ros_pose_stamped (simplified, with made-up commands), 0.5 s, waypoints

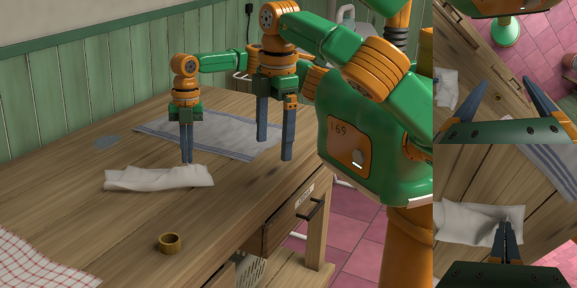R 322 -362 897, 3 10 -99, -93 37 1, 2. L 277 -29 1063, 0 0 -100, 0 100 0, 80. Camera 718 715 1451, -37 -83 -41, -92 40 0
right_pose: {position: {x: 0.3224, y: -0.3620, z: 0.8972}, orientation: {x: -0.561, y: 0.826, z: 0.032, w: 0.042}}
right_gripper: {position: 0.0020}
left_pose: {position: {x: 0.2775, y: -0.0285, z: 1.0633}, orientation: {x: 0.001, y: -1.000, z: 0.000, w: 0.001}}
left_gripper: {position: 0.0800}

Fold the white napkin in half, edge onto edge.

right_pose: {position: {x: 0.3300, y: -0.3875, z: 0.8789}, orientation: {x: -0.608, y: 0.792, z: 0.030, w: 0.038}}
right_gripper: {position: 0.0022}
left_pose: {position: {x: 0.2772, y: -0.0285, z: 1.0633}, orientation: {x: 0.001, y: -1.000, z: 0.000, w: 0.001}}
